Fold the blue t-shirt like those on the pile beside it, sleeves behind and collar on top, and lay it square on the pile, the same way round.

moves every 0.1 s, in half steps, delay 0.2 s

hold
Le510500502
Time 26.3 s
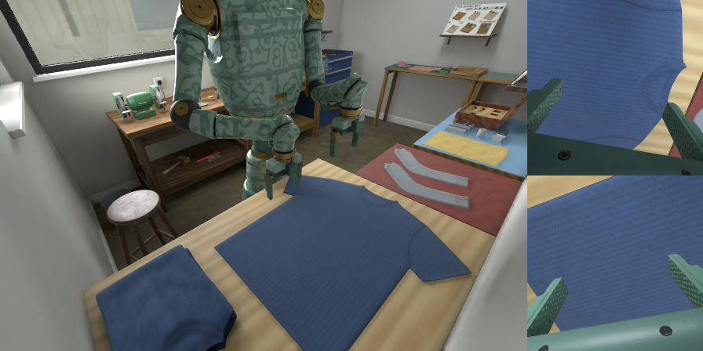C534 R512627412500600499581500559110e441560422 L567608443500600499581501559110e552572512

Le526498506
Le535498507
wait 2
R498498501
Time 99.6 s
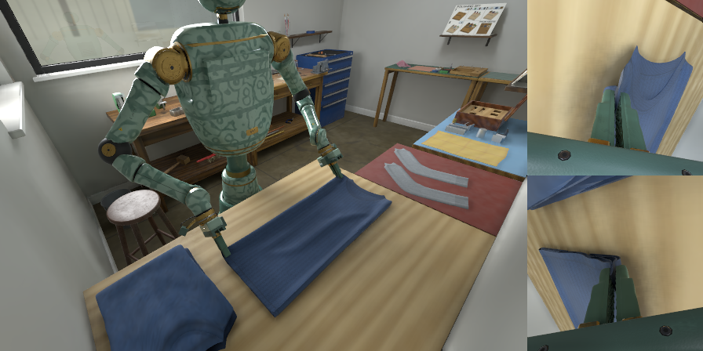C534 R462668378544574450451567556005e380585418 L581667482544575450549433444004e544594573

hold
L501498502
hold
hold
hold
L501498502
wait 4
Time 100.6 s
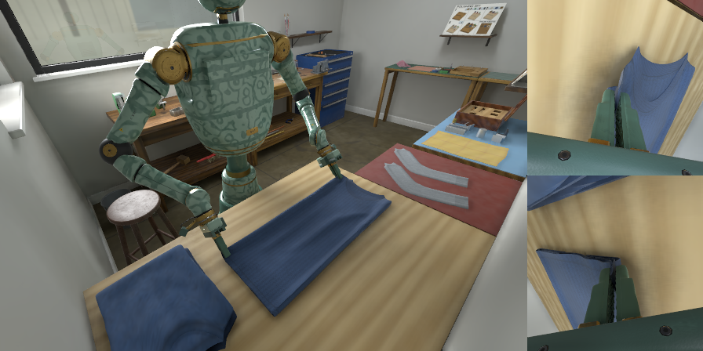C534 R462668378544574450451567556005e380585418 L581668483544575450549433444004e544594574

R500500500500500500519 L500500500500500500520
hold
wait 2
R497500503 L497498503
R492498508 L492498508
R489496511 L489498511
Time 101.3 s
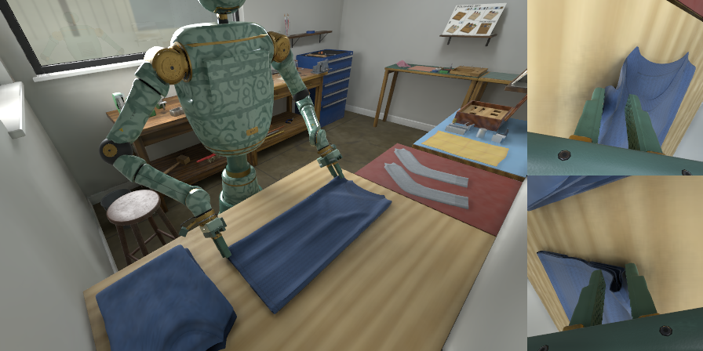C534 R462668378544574450451567556024e379585418 L581668483544575450549433444024e544593574

R488496514 L488496514
R486496514 L488494514
R487494516 L486494514
R485492517 L485492515
R485490515 L485490515
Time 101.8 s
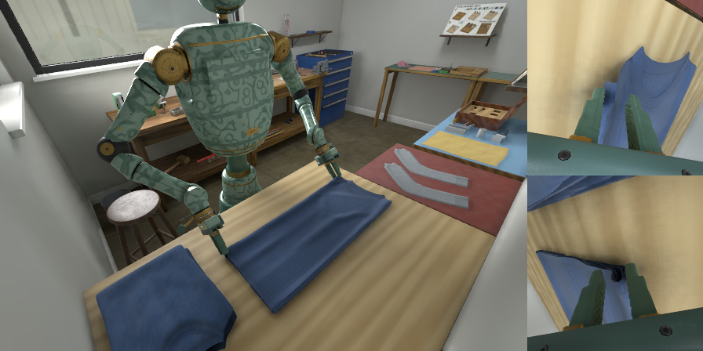C534 R459667381544574450451567556024e376584420 L579667486544575450549433444024e542592578

R485488515500500500503 L485488517500500500503
R484484518 L486484519
R485480517500500500505 L485478517500500500506
R486474514 L486474512
R493470509504504500505 L492470508502496504505
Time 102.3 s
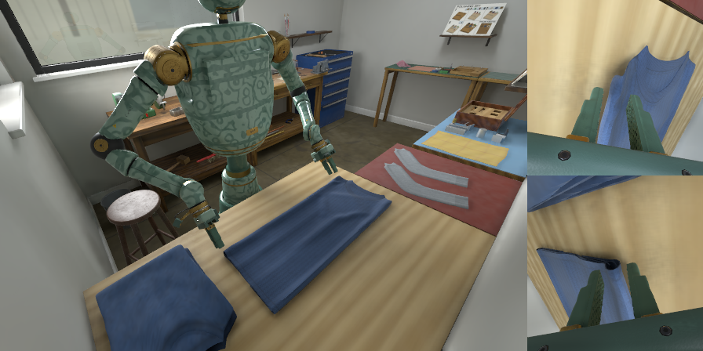C534 R455663386544574450451567556031e371580421 L575663491544575450549434444030e541589583

R497468503512510504500 L497468503505490511500
R503468501518514506505 L497468499507488517505
R505466502518514508500 L498466496508486518500
R508464503518512506504 L500464494505486517505
R508464503518512506500 L498464494505486517500
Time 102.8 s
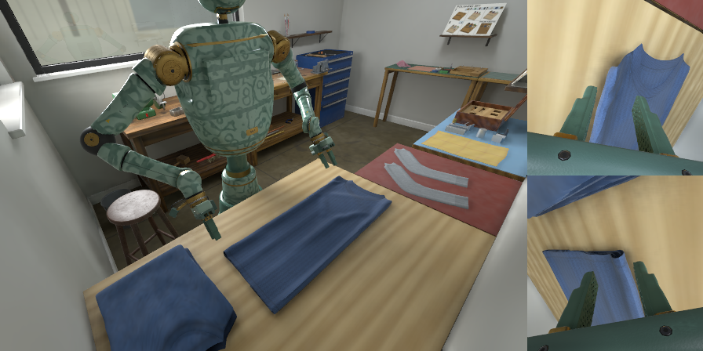C534 R454655388538580454454560566041e370575416 L573655492540580456559441445040e544586584

R510462502518512506504 L495464493507488517504
R512464502517512504500 L496464491507490517500
R512464502515510505504 L498464490506488515503
R512464504515510505500 L499466492505488513500
R513466501513510505503 L499466492505490513503
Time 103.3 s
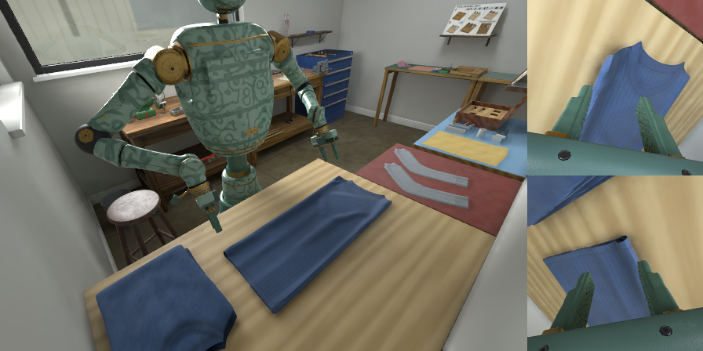C534 R456646388531588463460547579049e371572412 L572646491532588465572453449049e548585582

R513468499512508504500 L499468492505492511500
R511478500510506502500 L499478492503494507500
R504490500 L500490496
L500498500501500502500
hold
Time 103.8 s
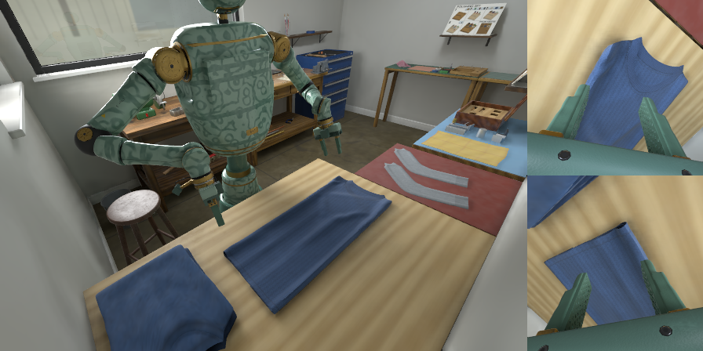C534 R459637389525593472465536587056e375571408 L571637488525592471581463454055e552587577

hold
B502500505
B507501518
B513502535
B518503550
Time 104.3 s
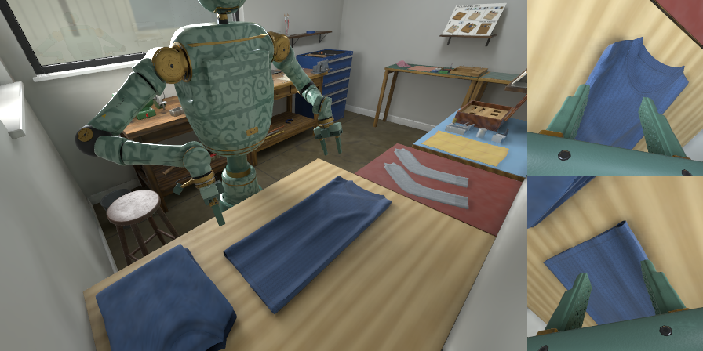C534 R460637388525593472465536587056e376571407 L572637489525593472582464455055e552586577

B521503557
B521503557
B519503551
B514502537
B507501519
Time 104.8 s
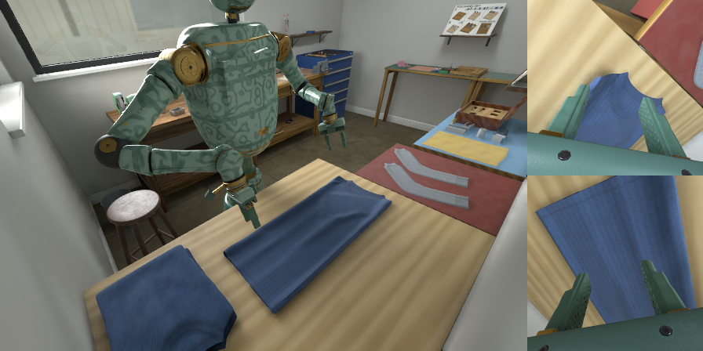C534 R493637384530593478448535578056e409571384 L581637505530593477589464472055e543586588

hold
hold
L498498501
hold
hold
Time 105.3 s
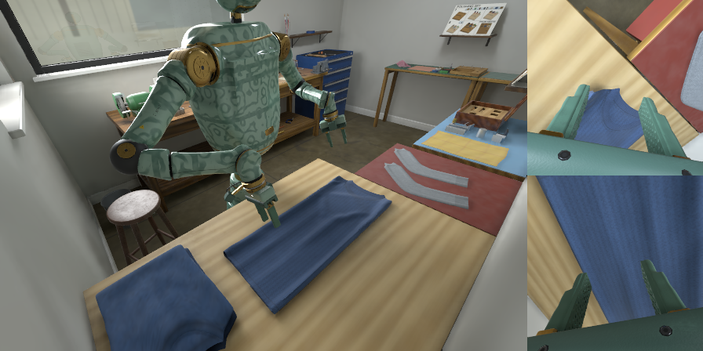C534 R500637384531593479444536575056e414571381 L583637510531593479590464477055e542586590

hold
hold
R500506500e501504497 L500506500e512496504
R500522500e504514494 L500522500e530496509
R500538500e505526491 L500538500e537504511
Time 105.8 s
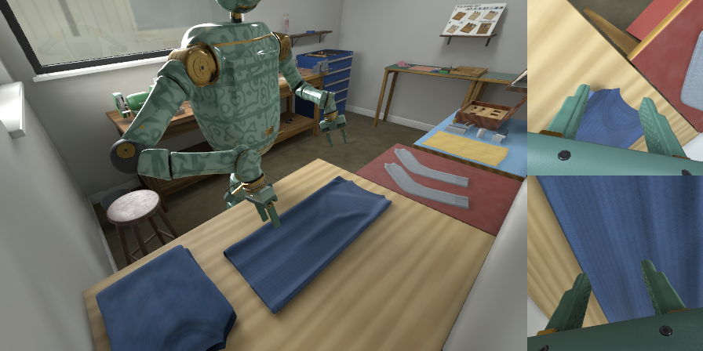C534 R500637384531593479444536575056e414571381 L583637510531593479590464477055e543586590

R500544500e505534491 L500544500e534512508
R500544500e503536492 L500544500e531514507
R500534500e503532492 L500534500e530514505
R498520501e503518492 L500518500e526502504
Le516492502
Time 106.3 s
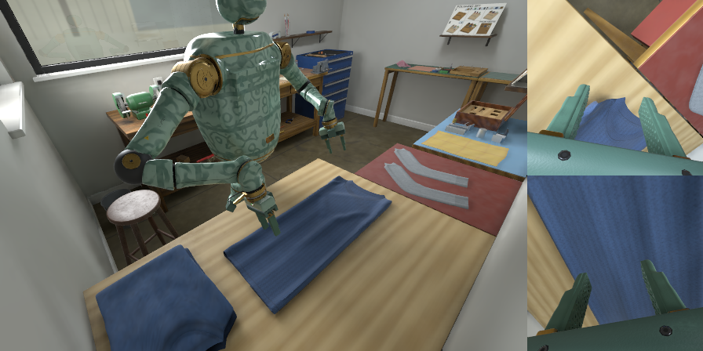C534 R501648384531593479444536575056e415580379 L583648510531593479590464477055e552589592

R500498500
hold
hold
hold
R516500502503508501500 L480500474501494502500
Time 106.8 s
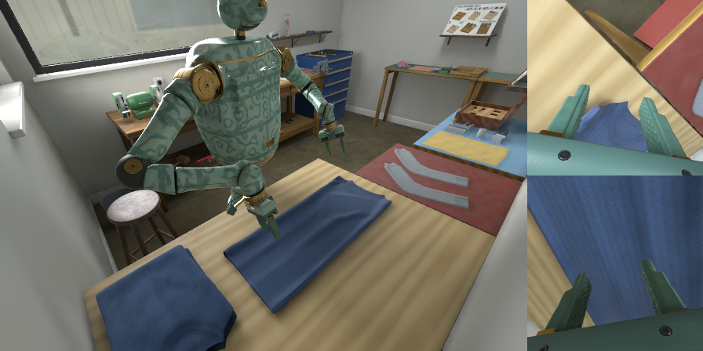C534 R500649385531593479444536575056e416580378 L583649510531593479590464476055e554588592

R534500503505518502503 L460500445500488504503
R542500502505522502500 L454500431500486506500
R545500503507524501500 L450500428500486506500
R548500506507524501500 L447502425500484506500
R550500505507526501500 L444502424499482509500
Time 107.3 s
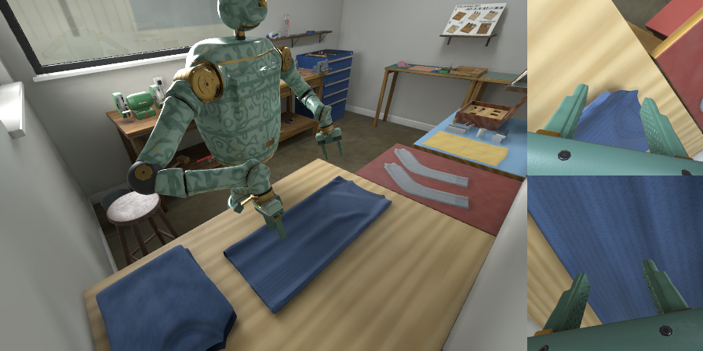C534 R506650385528594479453533582059e422587380 L576649500530594481593467483058e552599583

R550500505507528501500 L443500422499482509500
R550500505507530501503 L443502420501482508503
R551500507507532501500 L442502418501480508500
R551500507510532502500 L442502418499480509500
R551502507510532502500 L443502420499478509500
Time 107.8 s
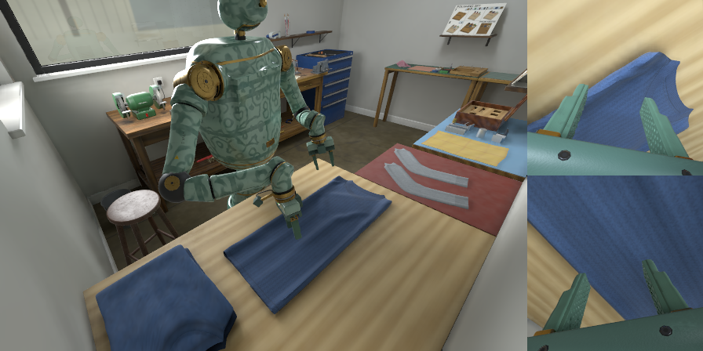C534 R521650386520596480479525595062e441599385 L559650477525596487597475500061e540618551

R550502505510534502503 L446502423499478509503
R548502506509536501500 L447502425500478511500
R546502507509536501500 L450504428500478511500
R544502508510536502500 L453504433499478509500e474492433
R538502508510532502500 L458502442498478510500e501488445
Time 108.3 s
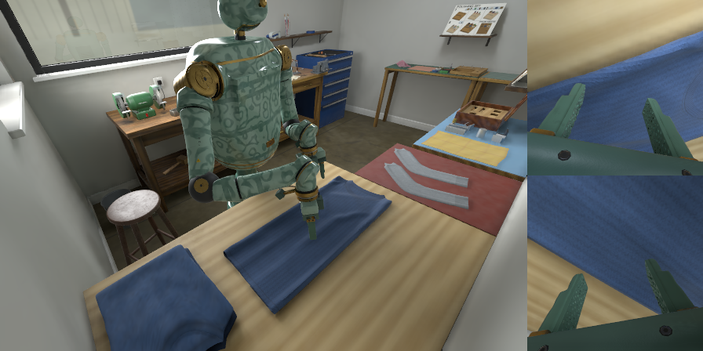C534 R535651387513598484511515598065e458603390 L544651455518598492596484521064e525620525

R522500506504520500500 L479502465498486505500e530488472
L494500490e553488497
Le563486506
R505500502502504499503 L497500497499498503503e560482499
R519504503505518502500 L486504478499488507500e532482478
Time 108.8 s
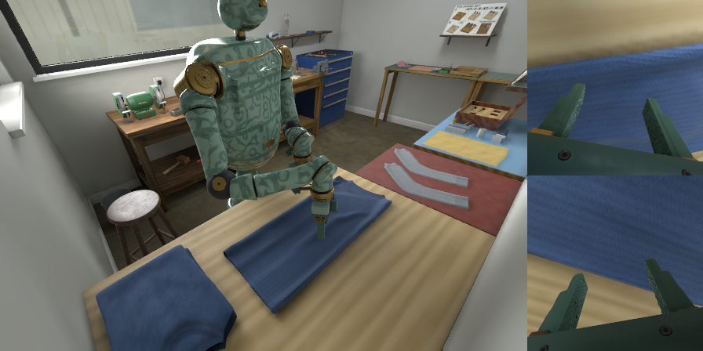C534 R542651388509599487530510595065e465603393 L536651444514599494594489534064e529618518

R528504506510532502500 L477506460500480511500e498486460
R527504508512536502500 L473506457501478513500
R525504509510536502500 L476504462500476511503
R524506510507532501500 L481506471499478509500
R520508511507526501503 L488508477499482507500
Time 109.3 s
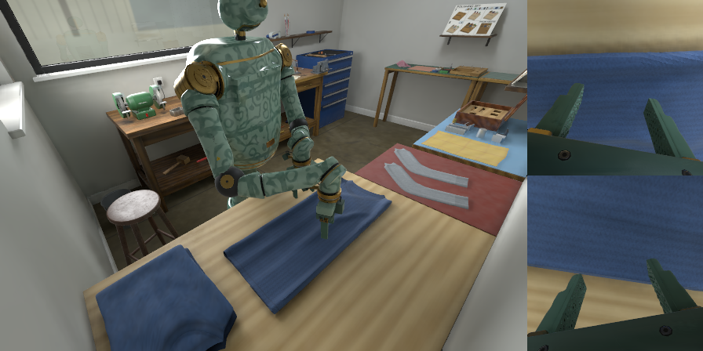C534 R548653390505600493551503586068e474603396 L531653436507600496588496547070e533613509

R516512508504518500500 L490512480500488504500
R514518507503512501500 L490516482501492502500e512488482
R512522508503510501500 L493522483501492502500e522484484
R512524508501508502500 L495526487501492502500e512488486
R509526507501508502500 L495528489501494502500e502492488
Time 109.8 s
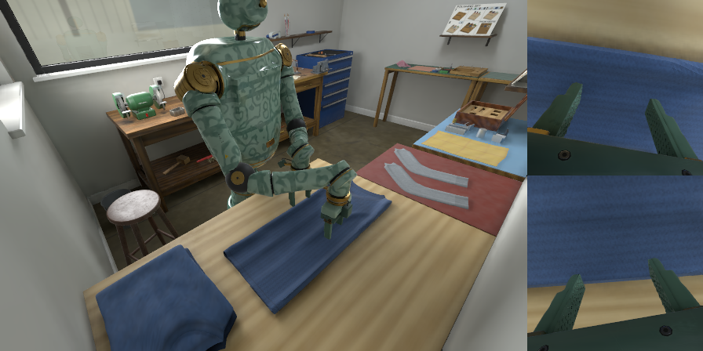C534 R552656392502600498567500575071e479602399 L528656431503600498581499558070e533611504

R507528506503508501500 L496528491501494502500e508490488
R506526504502508499500 L497526493501494502500e515488489
R506526504500508500500 L498526496501494502500
R503524503501506502500 L499524498501494502500
R502518504500504500500 L499518498501496502500
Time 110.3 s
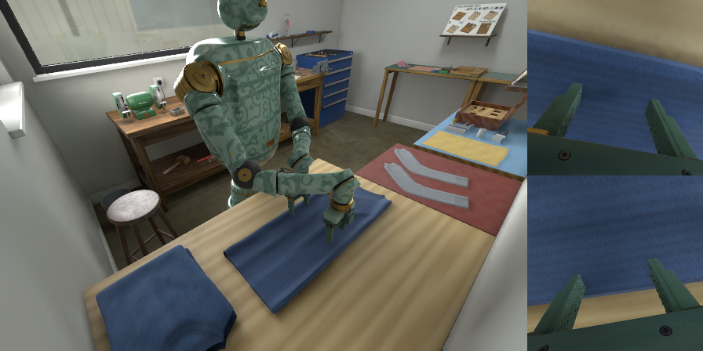C534 R555664394501600500573500568071e484602403 L527664427501600500577499564070e535607500

R501510502 L500510500
R498504501500502500500
hold
R500498500
hold
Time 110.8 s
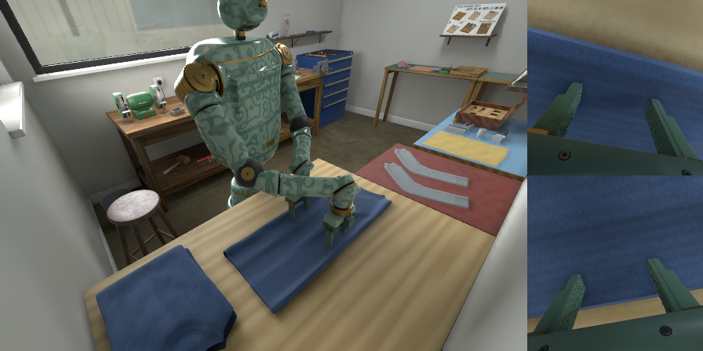C534 R556668394500600500575500566071e485602404 L527668427500600500575500566070e535607499

R500502500 L498502501
R500506500 L498504501
R500506500 L500506500
R498504501 L500506500
R498504501 L500506500
R500506500 L500506500
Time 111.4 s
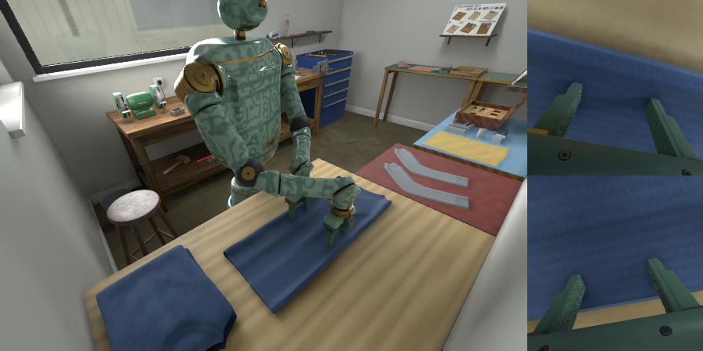C534 R556669394500600500575500566071e485602405 L527669427500600500575500566070e535607499

R501506502 L500506500
R501506502 L500504500
R498506501 L498504501
R498506501 L498506501
R500506500 L498506501
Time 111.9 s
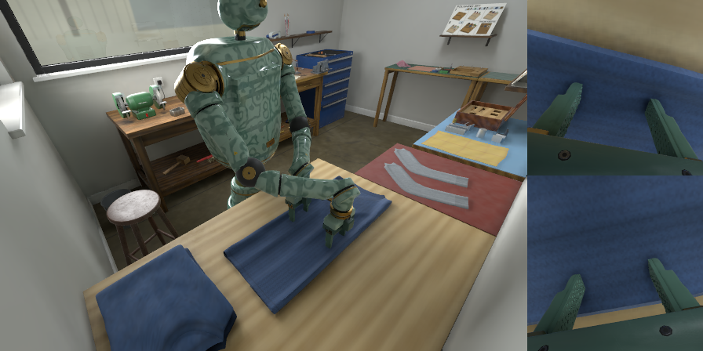C534 R556671394500600500575500566071e485602405 L527671427500600500575500566070e535607499

R500506500 L500506500
R500506500
hold
hold
R500506500
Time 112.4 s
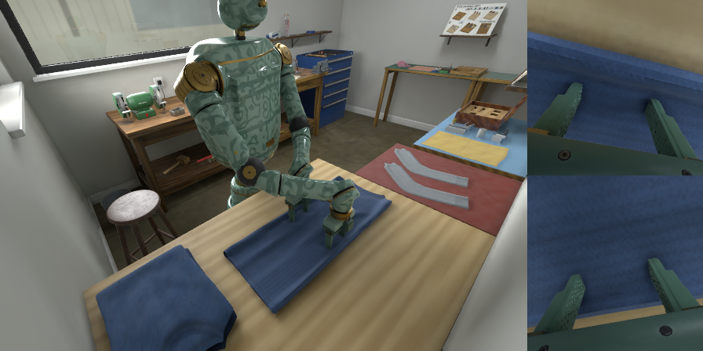C534 R556672394500600500575500566071e486602405 L527671427500600500575500566070e534607499

L501506502
R498506501500500500495 L501506502500500500495
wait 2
R500504500502500499497 L501506502
hold
R498506501
R498506501500500500497 L501506502500500500495
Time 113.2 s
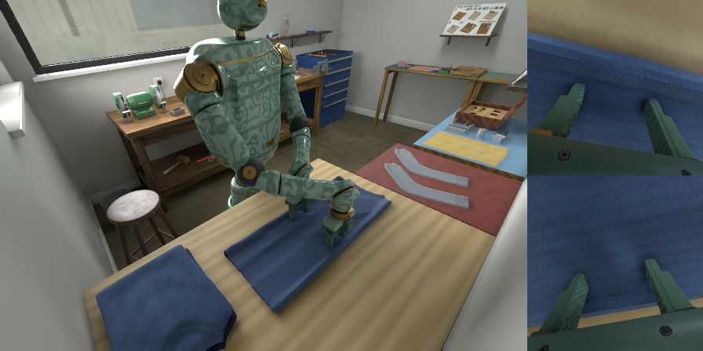C534 R556672394500600500575500566063e486602405 L527672427500600499575500566065e534607499

hold
hold
hold
R500506500500500500495 L501506502502500499495
hold
